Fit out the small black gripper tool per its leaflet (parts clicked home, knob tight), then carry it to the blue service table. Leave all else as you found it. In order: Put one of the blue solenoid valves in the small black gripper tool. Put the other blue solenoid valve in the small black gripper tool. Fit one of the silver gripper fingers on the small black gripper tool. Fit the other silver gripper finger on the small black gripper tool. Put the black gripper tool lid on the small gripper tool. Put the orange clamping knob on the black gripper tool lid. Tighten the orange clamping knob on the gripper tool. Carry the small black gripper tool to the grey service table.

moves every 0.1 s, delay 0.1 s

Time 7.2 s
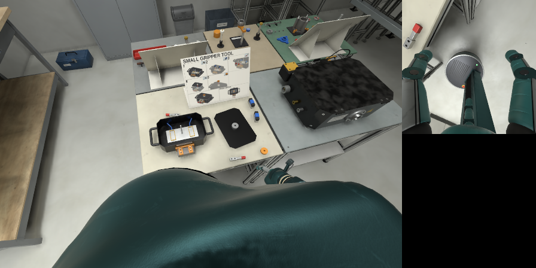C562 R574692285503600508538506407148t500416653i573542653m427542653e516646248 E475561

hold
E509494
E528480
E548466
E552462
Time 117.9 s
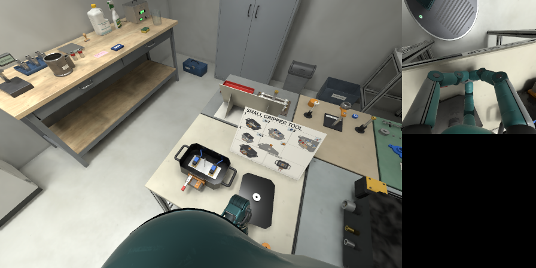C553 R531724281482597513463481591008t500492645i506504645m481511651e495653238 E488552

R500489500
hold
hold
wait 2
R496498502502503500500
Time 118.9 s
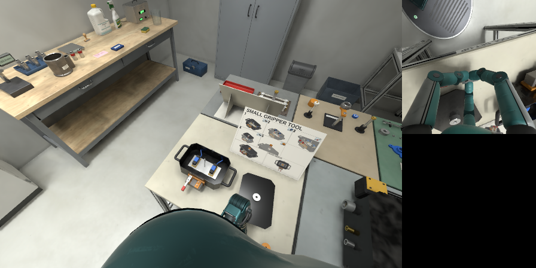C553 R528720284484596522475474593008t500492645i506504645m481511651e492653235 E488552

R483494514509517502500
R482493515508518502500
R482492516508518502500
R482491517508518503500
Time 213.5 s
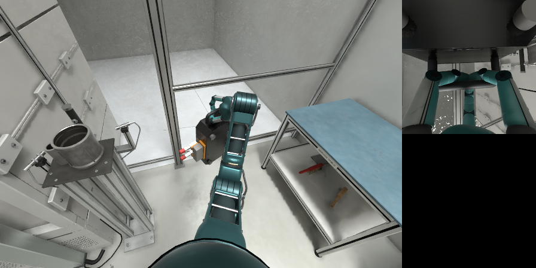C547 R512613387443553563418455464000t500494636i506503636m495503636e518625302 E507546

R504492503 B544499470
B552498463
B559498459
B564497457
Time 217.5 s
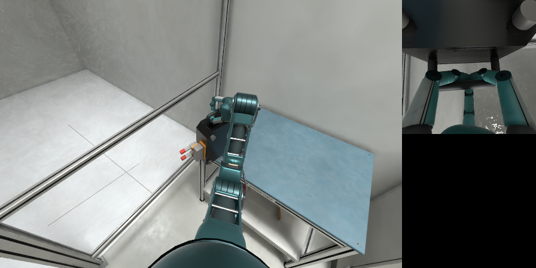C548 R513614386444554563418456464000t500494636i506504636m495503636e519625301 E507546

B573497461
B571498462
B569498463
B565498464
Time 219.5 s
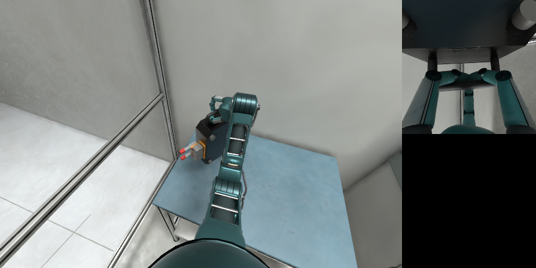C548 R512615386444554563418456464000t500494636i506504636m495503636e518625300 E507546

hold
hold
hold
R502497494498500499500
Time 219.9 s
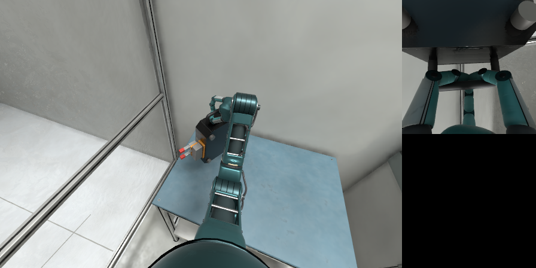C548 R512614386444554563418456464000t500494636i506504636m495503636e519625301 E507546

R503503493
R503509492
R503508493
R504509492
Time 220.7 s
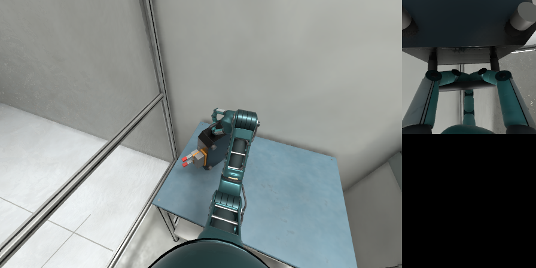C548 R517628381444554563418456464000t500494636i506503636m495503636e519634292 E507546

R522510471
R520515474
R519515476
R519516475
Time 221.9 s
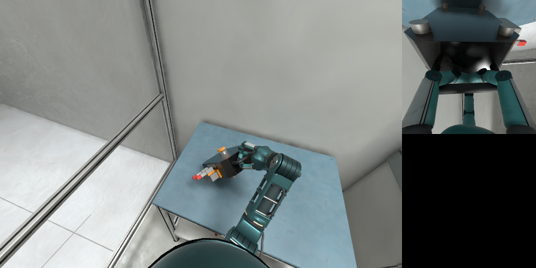C547 R544648350444554562418456464000t500494636i506503636m495503636e526646268 E507546

R516522478
R516522479
R516522479
R516521479
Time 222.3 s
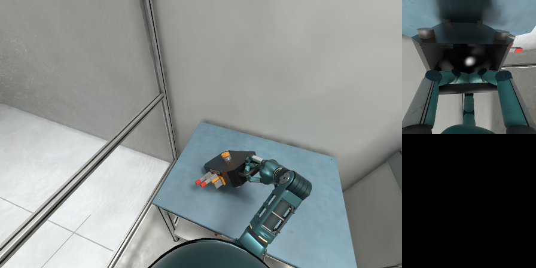C547 R550657343443554562418456464000t500494636i506503636m495503636e525649261 E507546

R516523479
R516524480
R516524481
R515525483
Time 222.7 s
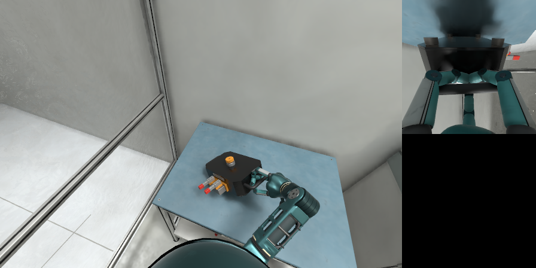C547 R557667335443554562418456464000t500494636i506503636m495503636e524650257 E507546

R514526484
R514527484
R513527485498500498500
R512528486
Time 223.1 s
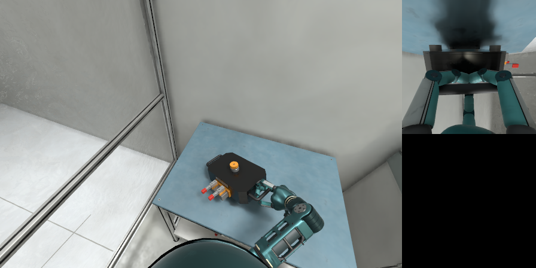C547 R563681328444554563417457464000t500494636i506503636m495503636e524651253 E507546

R511530487496500497500
R509530489496500497500
R507530491496500497500
R504527493496500497500
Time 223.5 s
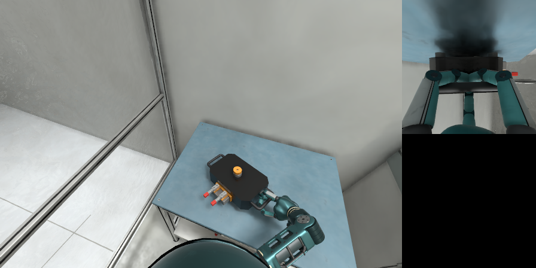C547 R567692324445557561417457465000t500494636i506503636m495503636e525651252 E507546

R502522496
R501516497497499497500
R499513498
R498509500497500498500
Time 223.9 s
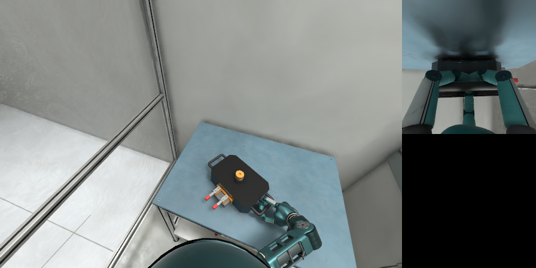C547 R569700322446559560416458466000t500494636i506503636m495503636e526650252 E507546

R498506500
R497505500
hold
R496505501500499501500
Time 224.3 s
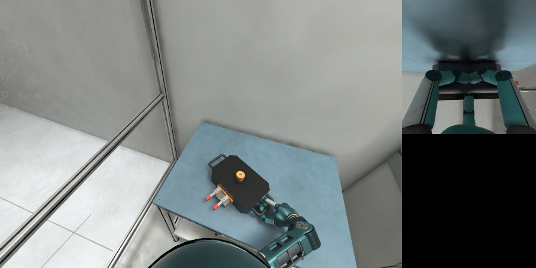C547 R570702322447560560415459466000t500494636i506503636m495503636e527650253 E507546

hold
R496503501
Rm523487474
R497503500t500510489i485491483m515491483
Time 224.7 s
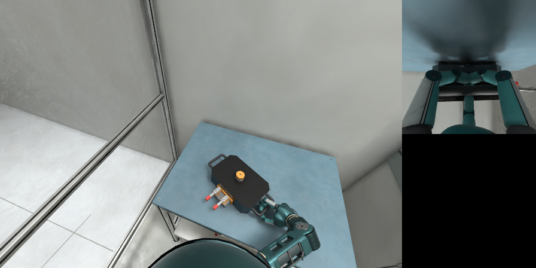C547 R569702322446559560416458466000t500494636i506503636m495503636e527650253 E507546

R498504499t500493497i503502495m497502495
R498504498499500500500t500480500i517510500m483510500
R499503497t500479502i519511502m481511502
R500503497500500500500i516509504m482510504
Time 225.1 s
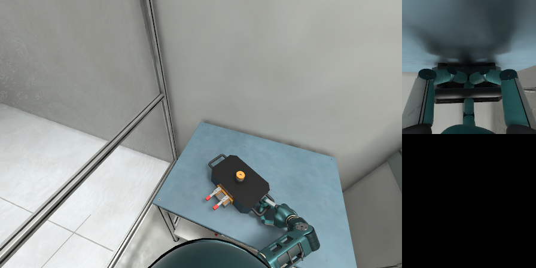C547 R570703321447559560416458466022t500478636i517510635m487508633e527650252 E507546

R500503498m484509504
R499503499i502501500m487507503
R499503500m489506503
R499502500t500501500
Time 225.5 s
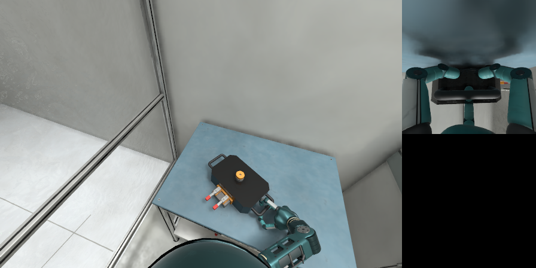C547 R570705320446559560416458466040t500472637i524514636m476514635e527650252 E507546

R499502499
R499502499m495503502
R499502498
R501498497m498501502
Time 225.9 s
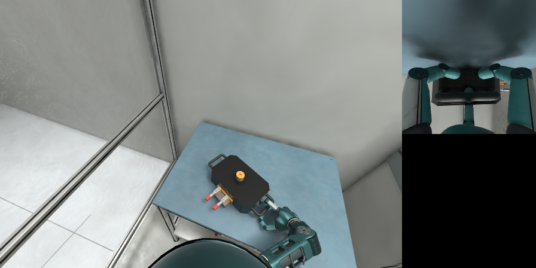C547 R571705319446559560416458466042t500473637i524514636m472516637e528650252 E507546

R503493495m500500501
R507488491m502499500
R510486488m505497499
R514481483
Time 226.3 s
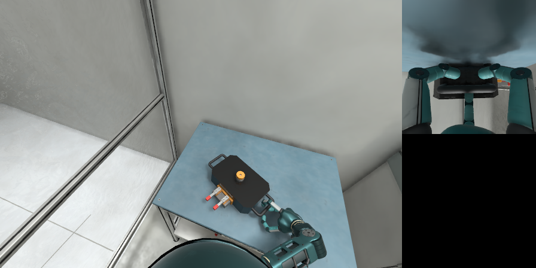C547 R574701315446559560416458466041t500473637i524514636m473516638e529650251 E507546

R518476479m504498499
R519472479m502499499
R517469482
R513467485
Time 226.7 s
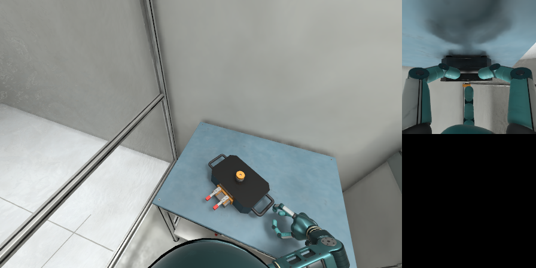C547 R581690307447559560416459466039t500473637i524514636m476514637e533648249 E507546

R511465487
R510463488
R510464489
R508472492
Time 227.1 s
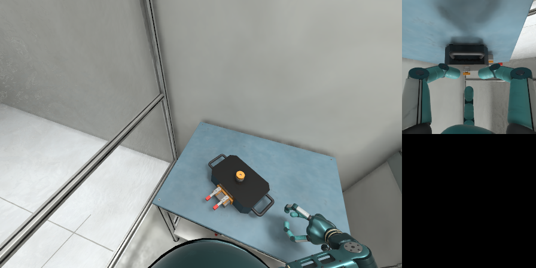C547 R586673301447560560415459466039t500473637i524514636m476514637e538646248 E507546

R505482495
R502491498
hold
R500499500
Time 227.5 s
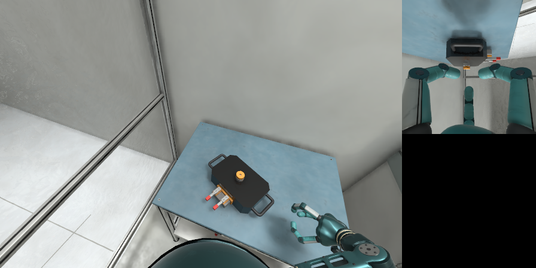C547 R587670300446559560416458466039t500473637i524514636m476514637e540645247 E507546

hold
hold
hold
hold
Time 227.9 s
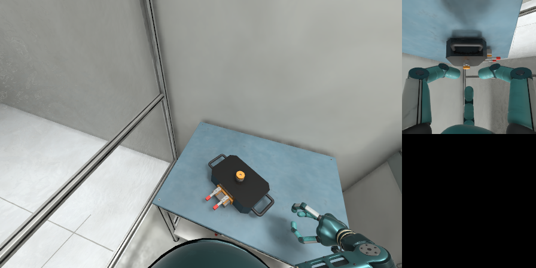C547 R587670300446559560416458466039t500473637i524514636m476514637e540645247 E507546

hold
hold
hold
hold
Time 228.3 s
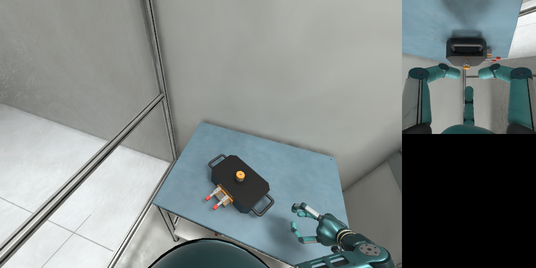C547 R587670300446559560416458466039t500473637i524514636m476514637e540645247 E507546

done
